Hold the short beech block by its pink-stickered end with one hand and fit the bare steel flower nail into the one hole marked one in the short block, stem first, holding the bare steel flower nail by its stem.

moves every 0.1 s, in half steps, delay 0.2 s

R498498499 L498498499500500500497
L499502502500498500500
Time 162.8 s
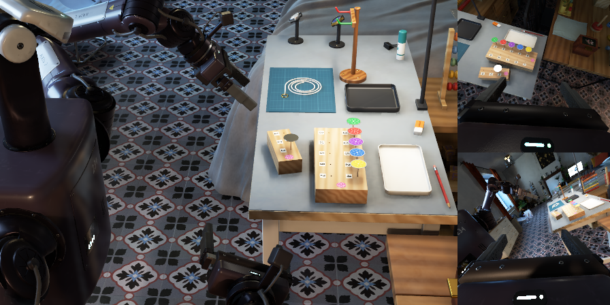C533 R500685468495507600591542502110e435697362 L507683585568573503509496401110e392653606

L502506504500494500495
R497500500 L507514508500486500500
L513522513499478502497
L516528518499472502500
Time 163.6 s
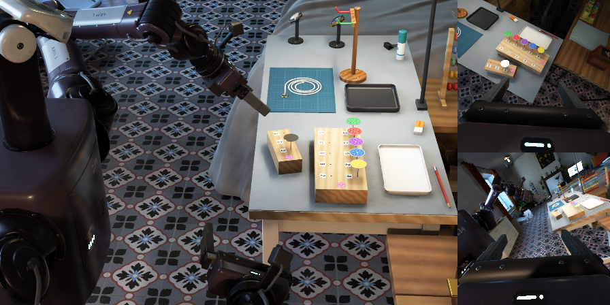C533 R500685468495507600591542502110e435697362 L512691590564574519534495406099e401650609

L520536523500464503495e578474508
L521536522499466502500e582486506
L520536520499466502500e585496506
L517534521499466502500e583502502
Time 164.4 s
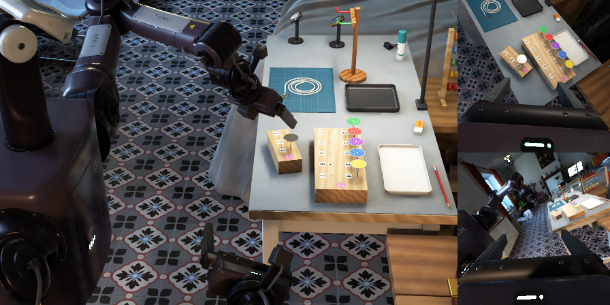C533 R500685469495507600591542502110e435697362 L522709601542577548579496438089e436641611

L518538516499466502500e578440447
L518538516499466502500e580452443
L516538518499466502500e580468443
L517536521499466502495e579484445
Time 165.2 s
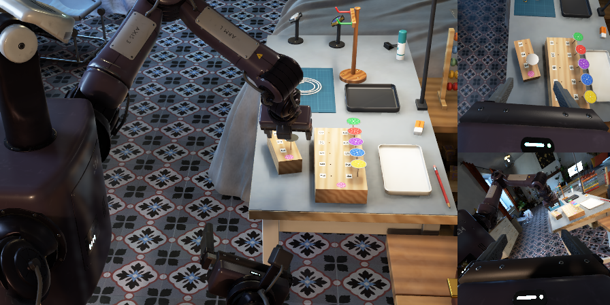C533 R500685468495507600591542502110e435697362 L531725609511579560599498484078e465628593

L500546516499470502500
L496540512500476500500
L495530509500484500500
L496518505500492500500
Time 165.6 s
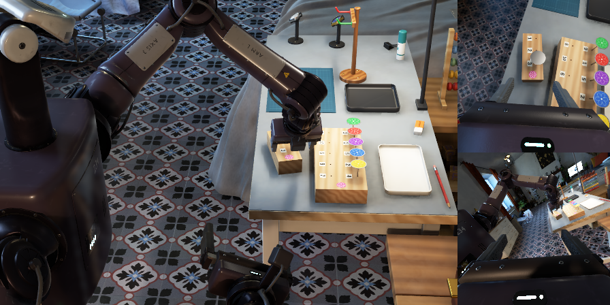C533 R500685468495507600591542502110e435697362 L532736613494580560599499510078e479636586

L496506502500496500500
hold
hold
hold
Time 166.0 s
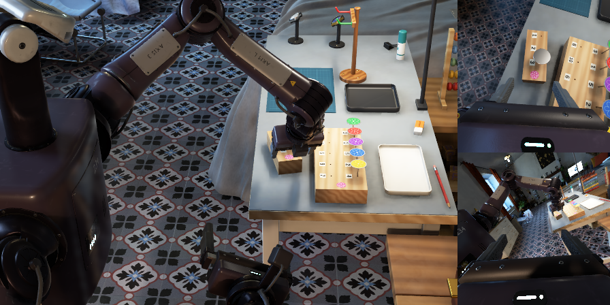C533 R500685468495507600591542502110e435697362 L532739614492580560599500514078e481638585

hold
hold
L496496499
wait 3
L499506504503500500500
L499516507507500501500
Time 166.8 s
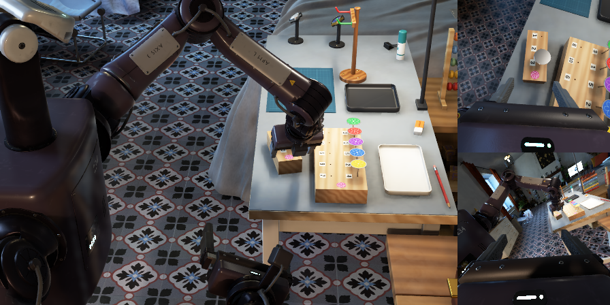C533 R500685468495507600591542502110e435697362 L531738614492580560599500514078e480638586

L499526514510500503500
L498532522512500501500
L497534526510500500500
L493532528507500501500
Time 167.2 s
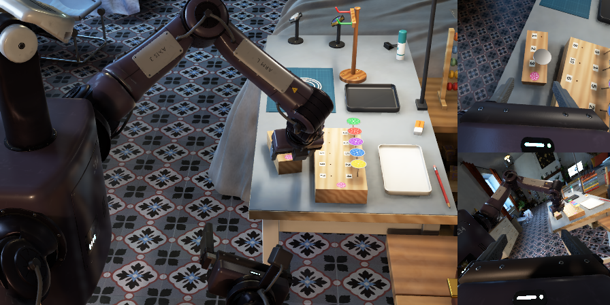C533 R500685468495507600591542502110e435697362 L532743616490576564599500514078e485642583

L493528528
L495526526503500500500
L495518519
L497510510503502500460
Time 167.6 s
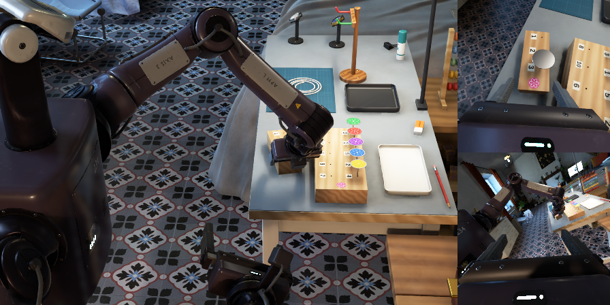C533 R500685468495507600591542502110e435697362 L531750622490573568599500515078e487647583

L496502505502500501460
L498500503500500500460
hold
L497498500500500500460
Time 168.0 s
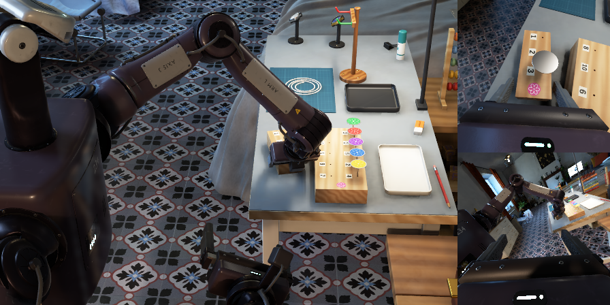C533 R500685468495507600591542502110e435697362 L530753625490572569599500514078e487648582

L498498499500500500460
L498498499500500500490
L498498499500500500490
L498498499500500500490
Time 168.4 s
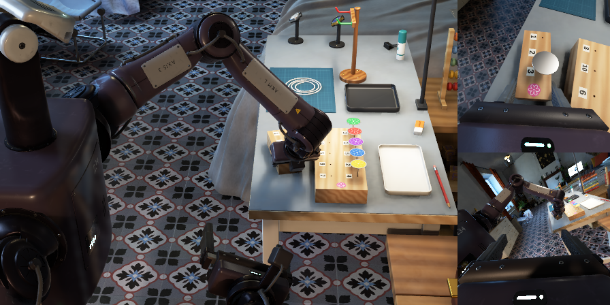C533 R500685468495507600591542502110e435697362 L531753625490572569599500514060e487648583

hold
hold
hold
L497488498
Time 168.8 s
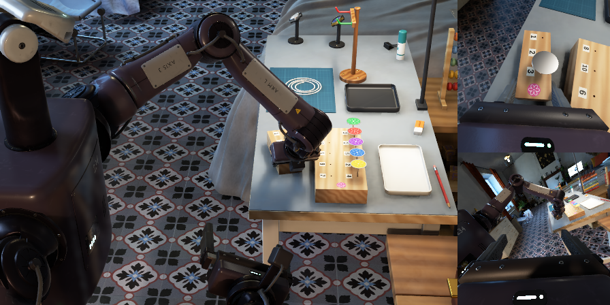C533 R500685468495507600591542502110e435697362 L531753625490572569599500514060e487648583

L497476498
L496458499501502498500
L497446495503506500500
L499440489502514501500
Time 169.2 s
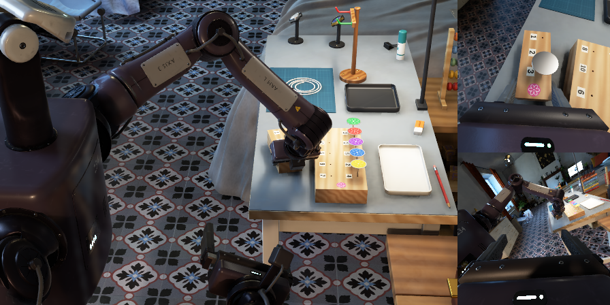C533 R500685468495507600591542502110e435697362 L531751625490572568599500514060e487647583

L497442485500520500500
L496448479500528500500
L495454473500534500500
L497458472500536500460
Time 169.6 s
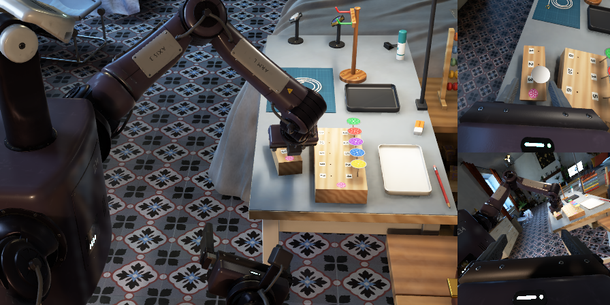C533 R500685468495507600591542502110e435697362 L530737622499572569600500501057e478635587

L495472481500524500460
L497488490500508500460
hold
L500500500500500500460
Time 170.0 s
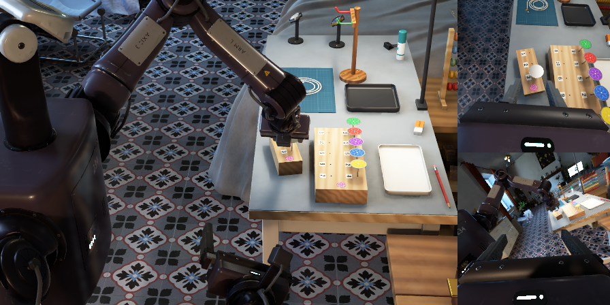C533 R500685468495507600591542502110e435697362 L530730617514572568598500480050e470630590

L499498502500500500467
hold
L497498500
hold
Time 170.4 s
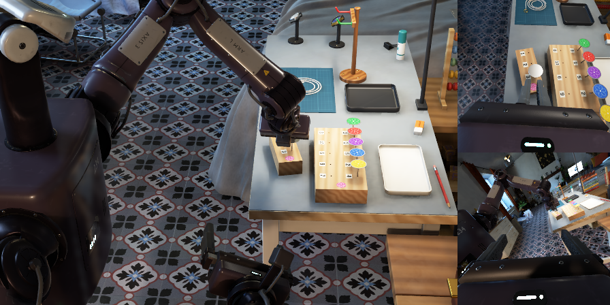C533 R500685468495507600591542502110e435697362 L530730617513572568598500480010e470630590

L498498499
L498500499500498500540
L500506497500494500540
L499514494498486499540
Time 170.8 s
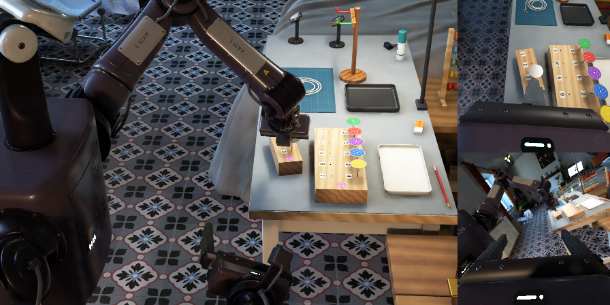C533 R500685468495507600591542502110e435697362 L530730617513572568598500481000e470630590

L502524491497476500540
L503530490497472500540
L504532488497472500540
L503526490497476500540
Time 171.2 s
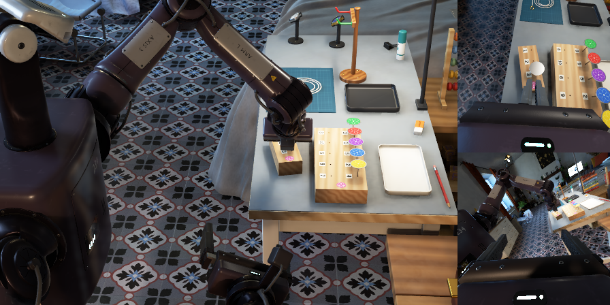C533 R500685468495507600591542502110e435697362 L531735616504573568600500494020e478634585

L499518492498482499532
L498510496498490499500
hold
hold
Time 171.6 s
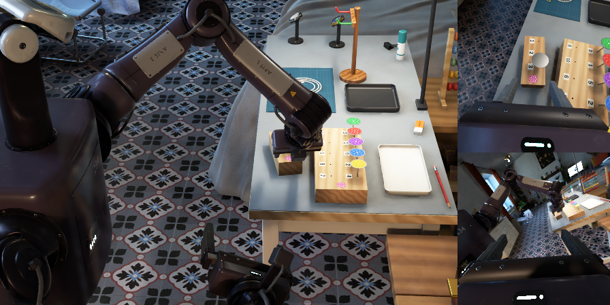C533 R500685468495507600591542502110e435697362 L532740614493574567599500510074e484639582

hold
L498506503503500500500
L497514510
L495524519503500500500
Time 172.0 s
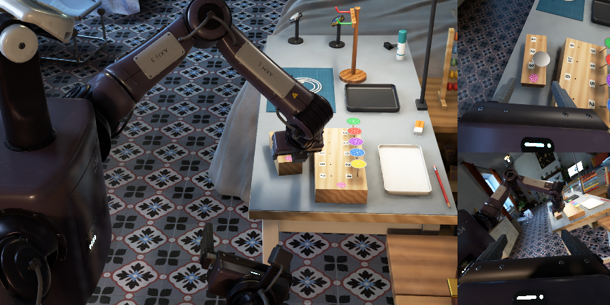C533 R500685468495507600591542502110e435697362 L532741614493574567599500511074e485640581

L495532526504500501500
L494534531
L495530529501500498500
L495522522501500498500
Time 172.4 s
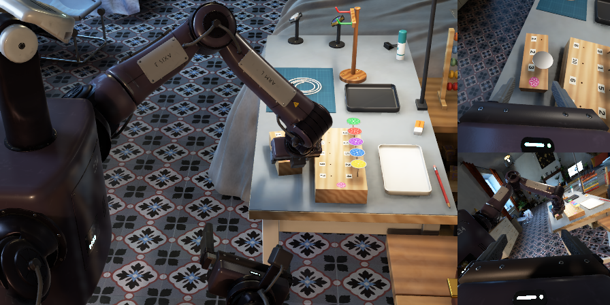C533 R500685468495507600591542502110e435697362 L531747619492572569599501511074e486643581

L497512513501500498460
L496504505500500500460
L498500503500500500460
hold
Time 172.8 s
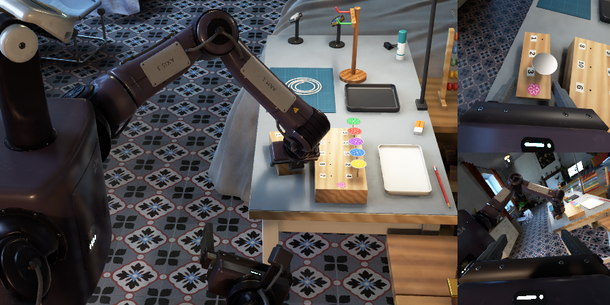C533 R500685468495507600591542502110e435697362 L531751623492572569599500511074e487646582

hold
L498498499500500500460
L498498499500500500490
L498498499500500500490
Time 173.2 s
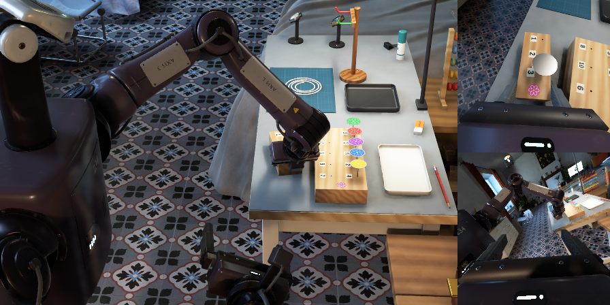C533 R500685468495507600591542502110e435697362 L531752623492572569599500511060e487647582

L498498499500500500490
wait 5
L497488498
L497476498
L497458500
L497448500
L497452500
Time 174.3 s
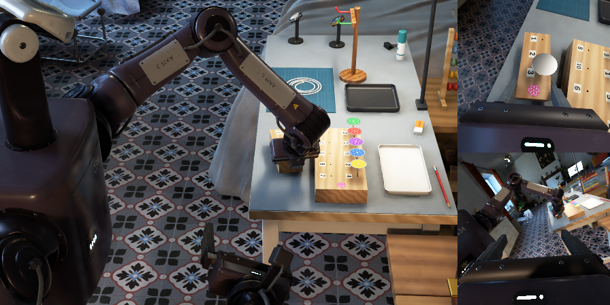C533 R500685469495507600591542502110e435697362 L531747623492572569599500511060e485644583

L496468499
L498484499
hold
L498496499
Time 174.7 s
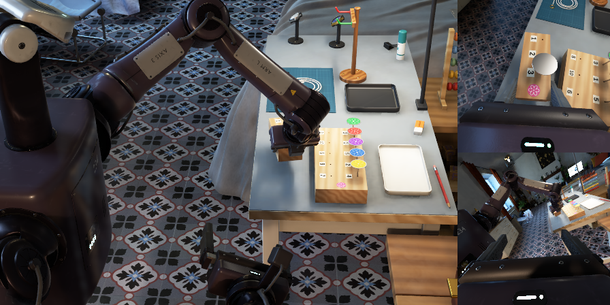C533 R500685468495507600591542502110e435697362 L531741623492572569599500511060e483640584

hold
hold
L497496500503500500500
L497492498503502500500
L498488493503506500500
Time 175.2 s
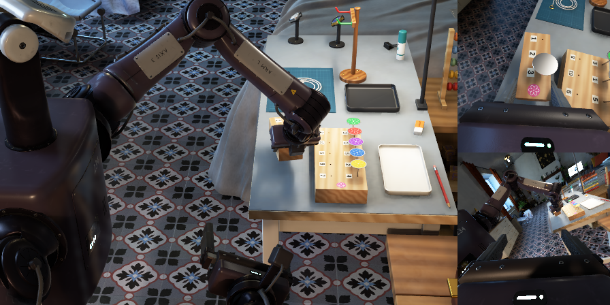C533 R500685468495507600591542502110e435697362 L531740623492572569599500511060e483640584

L499482489501514498500
L497474485500520500500
L496466479500526500500
L494460475502530501500
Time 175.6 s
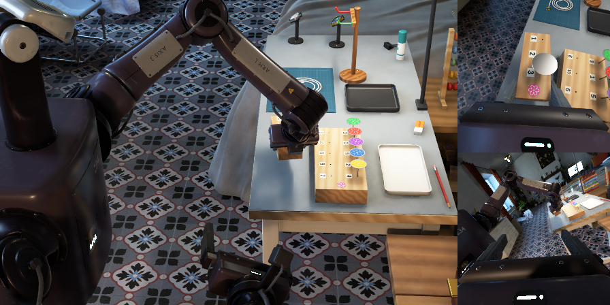C533 R500685468495507600591542502110e435697362 L531739622496572570600500506060e481638585

L494456472502534501500
L495456471502534501500
L495462471500534500500
L497468472500534500500
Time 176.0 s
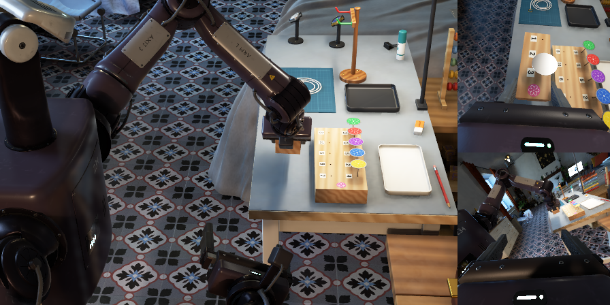C533 R500685468495507600591542502110e435697362 L530730616514572568598500479060e469628590

R499500504500500500490 L497476472501534498500
R502504514500500497500 L496484469503534500500
R506512531498502496479 L495492468502534501500
R513518548498502493500 L496494469500536500500
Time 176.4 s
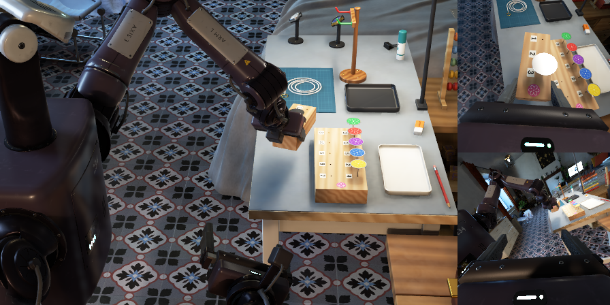C533 R500685469495507600591542502110e435698362 L530724611530572563590500457060e461625593

R518524565497502490469 L495496471498536499500
R522528579496502489500 L494498469501534498500
R524530585494502488483 L494498469501534498500
R524532585496504486500 L493496467500534500500
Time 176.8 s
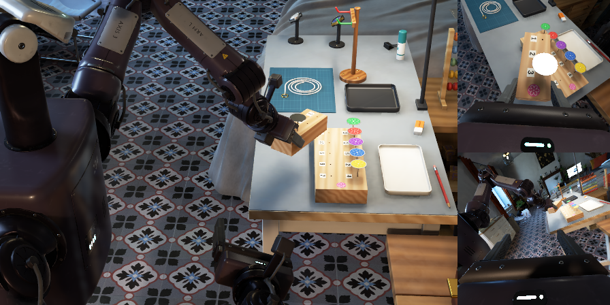C533 R503689479496508600593537501086e443702367 L530724604545572552575500434060e450625598

R524532585496504486489 L493494467500534500500
R523532584496504486500 L492496465501534498500
R526532584494504488490 L492496465501536498500
R526532584494504488500 L493496467500536500500
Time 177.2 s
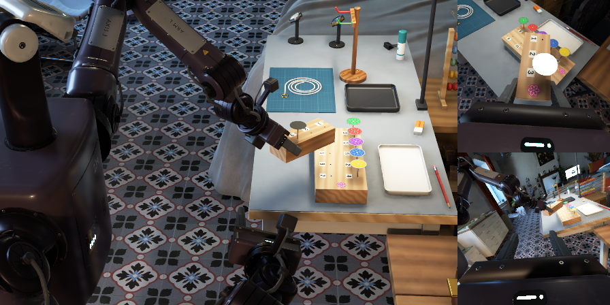C533 R510697501499513599596527498058e459709382 L529724596559572537553500415060e437624601

R526530584497504488490 L493496467500534500500e471490495
R526530584497504488500 L490496467501534498500e477490494
R526532584496504486490 L490496464501534498500e478492495
R524532585496504486500 L490496464501534498500e481496498
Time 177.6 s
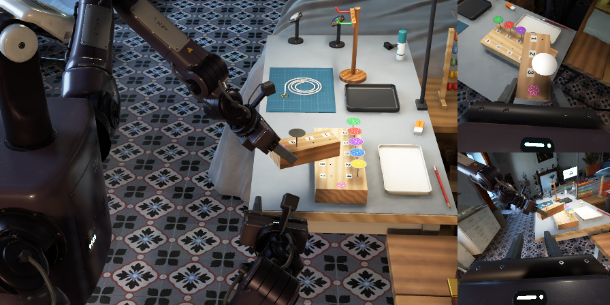C533 R515704518502515599598519495038e467711392 L528724590565572522531500405060e431622601

R524530583496504489497 L489496466498536499500e484498498
R524526580496504489500 L490496467498536499500e486498499
R520520574496504489500 L490496467501534498500
R515516568497502490500 L490496464501534498500
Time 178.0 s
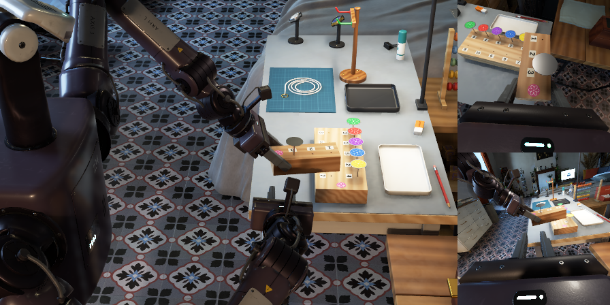C533 R521712539506519598599509493024e476711411 L526724581569572501501500400060e425620599

R511508557499502492500 L489494466500532500500
R505502545499502494500 L489496471500528500500
R504498531498502496497 L491496475498522499500
R502496520 L492498484498516499500
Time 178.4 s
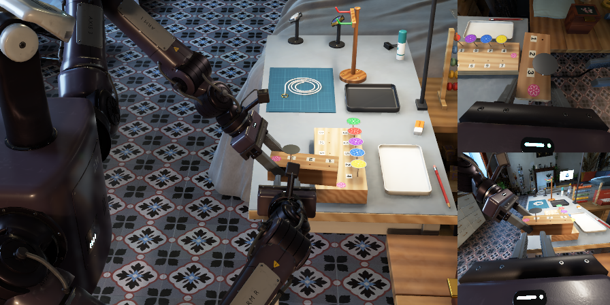C533 R524715554508520598600502492024e480710423 L524724575567573484476501403060e424620599

R500496510 L495498491
L498496496500502497500
hold
R497498498
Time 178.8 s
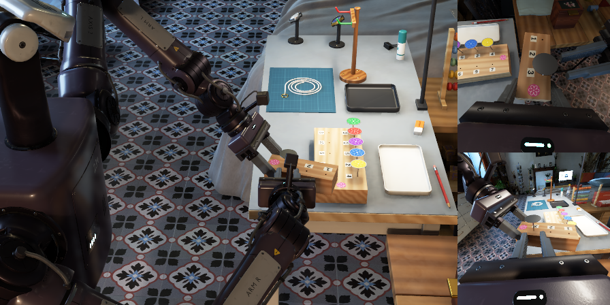C533 R525715559509521597600500491021e480709426 L523724572565572477466500406060e424621599

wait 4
L497496498
R495496496
L497496498
hold
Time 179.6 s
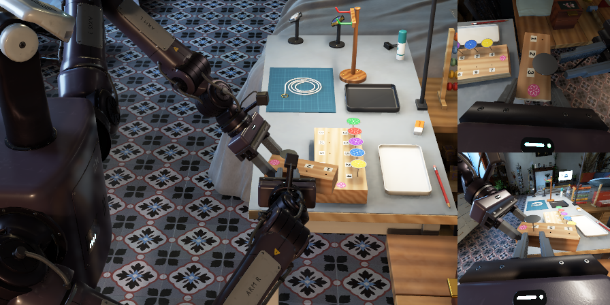C533 R525715558509521597600500491021e480709426 L523724572565572477466500406060e424621599

R497498498
hold
R497498498500500500497
R498498506
R499498514
R499498527
R502500537
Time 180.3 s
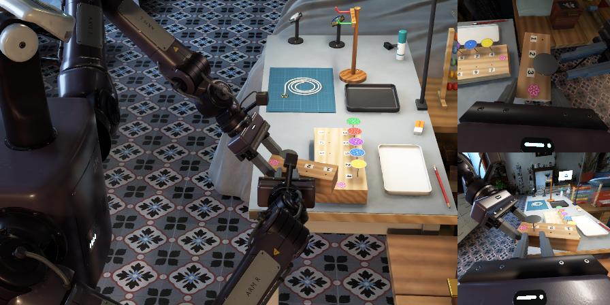C533 R525715559509521597600501491021e481709427 L523724571565572477466500406060e424621599

R502500537501500498496
R502498530
R501496518
R498496509500500500500
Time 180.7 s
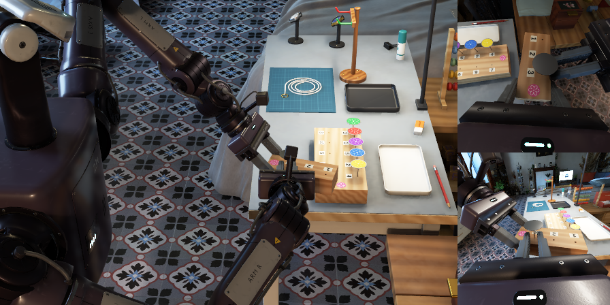C533 R526715567509520598600500491014e482707434 L523724572565572477466500406060e424621599

R498498503
hold
hold
R497498498500500500486
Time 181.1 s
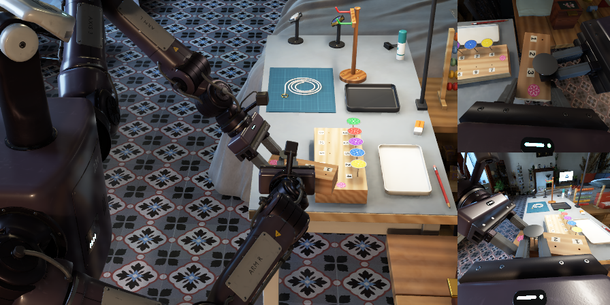C533 R526715570508520598600500491014e482706436 L523724572565572477466500406060e424621599

hold
hold
hold
hold
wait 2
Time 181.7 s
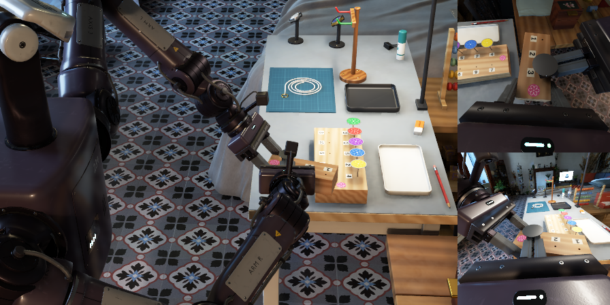C533 R526715570508520598600500491002e482706436 L523724572565572477466500406060e424621599

hold
R497490498
R497480498
R497470498
R498464499
R501462498
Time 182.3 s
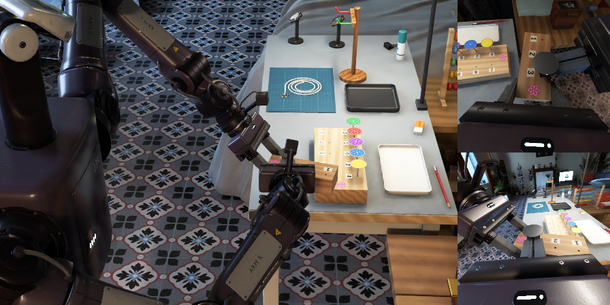C533 R526713570508520598600501491002e482706436 L523724572565572477466500406060e424621599

R507464495
R526474487e507484508
R547484479
R561492474
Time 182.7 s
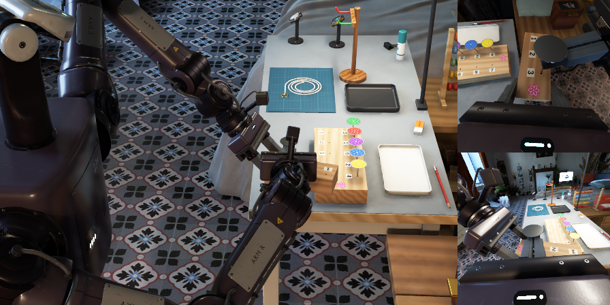C533 R527706569508521598600500491002e484702436 L523724572565572477466500406060e424621599

R566494471
R555502475
R539506482 L497496498
R519508489
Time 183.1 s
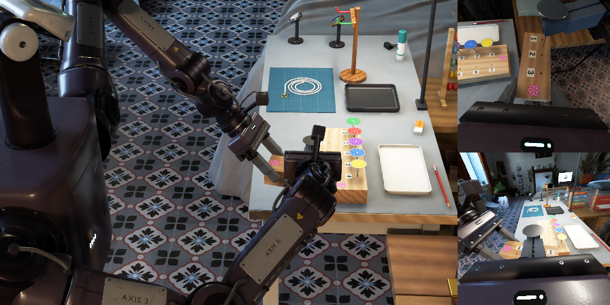C533 R540704565508520598600500491002e486697437 L523724572565572477466500406060e424621599

R504506495
hold
R497500498
hold
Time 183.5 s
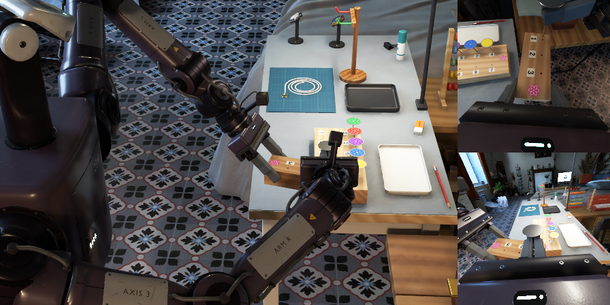C533 R546706562508520598600500491002e487694439 L523724571565572477466500406060e424621599

hold
hold
R498500496
R497502495
R495504496
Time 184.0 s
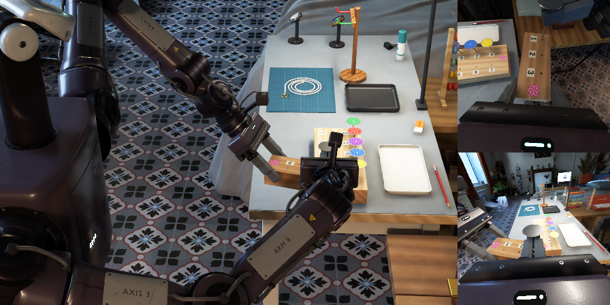C533 R546706562508520598600500491002e487694439 L523724571565572477466500406060e424621599

R497504498
R497504498
R496504499
R496504499
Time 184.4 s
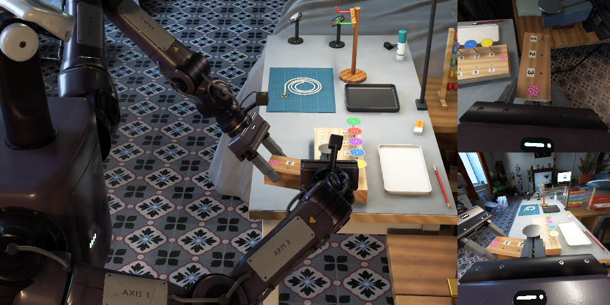C533 R546708562508520598600500491002e487695438 L523724571565572477466500406060e424621599

R497502498
hold
hold
R497500498
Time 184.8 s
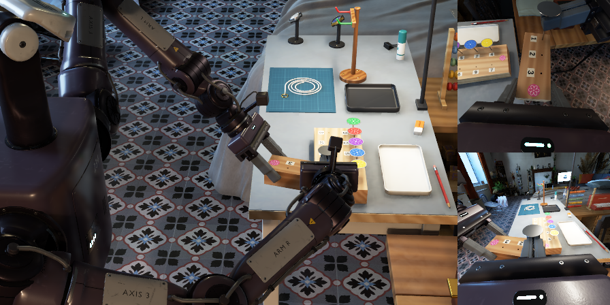C533 R546709562508520598600500491002e487695439 L523724571565572477466500406060e424621599

R497506498498500499500
R496512499
R497516500
R498518499
R497518498
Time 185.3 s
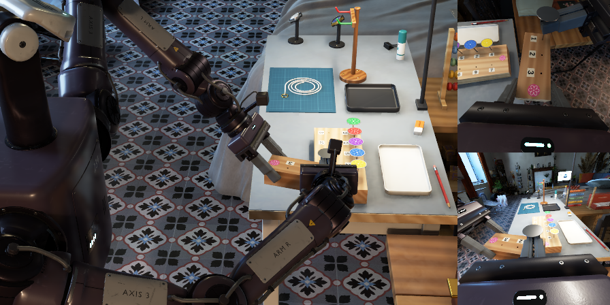C533 R545711562508521597600500491002e487696439 L523724571565572477466500406060e424621599

R497514498
R497508498
R497504498
L497496498498502499500
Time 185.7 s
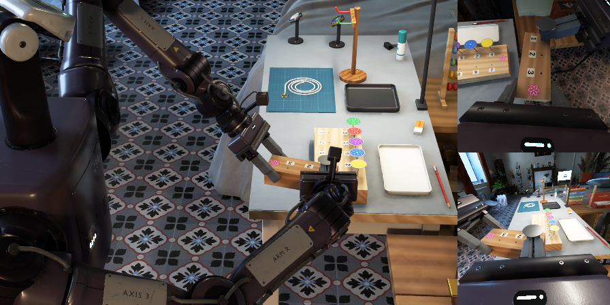C533 R546715562508521597600500491002e486697439 L523724571565572477466500406060e424621599

hold
hold
R497498498500500500520
hold
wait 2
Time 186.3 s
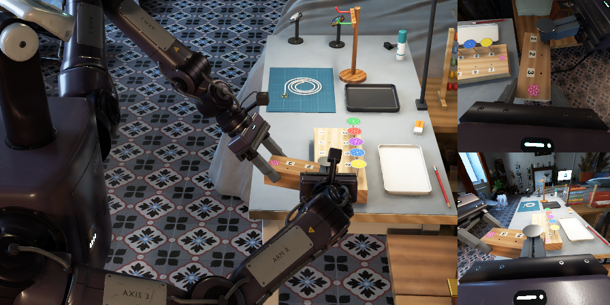C533 R546715562508521597600500491002e486697439 L523724571565572476466500406060e424621599

hold
hold
hold
R496496489
